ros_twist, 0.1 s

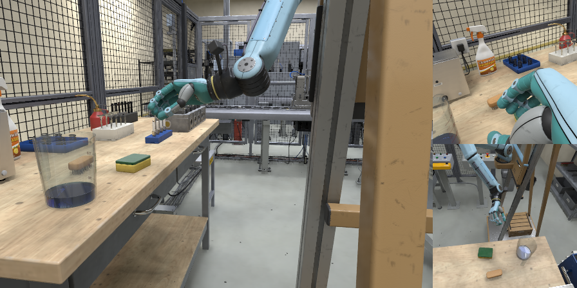R 278 563 340, -41 68 -61, 68 67 29, 32, tips 15 23 124, 21 70 125, 4 71 125, -12 71 122, -28 73 109. Camera -429 310 420, 96 15 -21, 16 -99 0

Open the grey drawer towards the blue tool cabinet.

twist: {linear: {x: 0.079, y: -0.070, z: -0.167}, angular: {x: 0.19, y: -0.57, z: 0.24}}
gripper: {position: 0.033}
thumb: {thumb_x: 0.000, thumb_y: 0.000, thumb_z: 0.000}
index: {index_x: 0.000, index_y: 0.000, index_z: 0.000}
middle: {middle_x: 0.000, middle_y: 0.000, middle_z: 0.000}
ring: {ring_x: 0.000, ring_y: 0.000, ring_z: 0.000}
little: {little_x: 0.000, little_y: 0.000, little_z: 0.000}
